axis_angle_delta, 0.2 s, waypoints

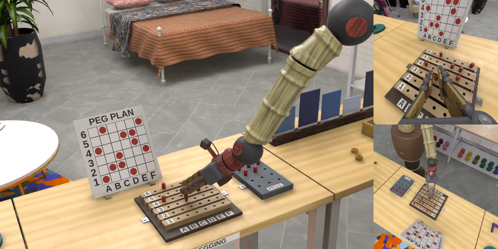R 606 501 79, 70 27 -66, 35 -94 0, 12. Camera -404 1189 851, 75 -52 -41, -59 -81 -5

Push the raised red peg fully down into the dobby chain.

position: 0.0 0.1 1.0; rotation: -0.61 0.62 -0.48 0.1; gripper: 0.0
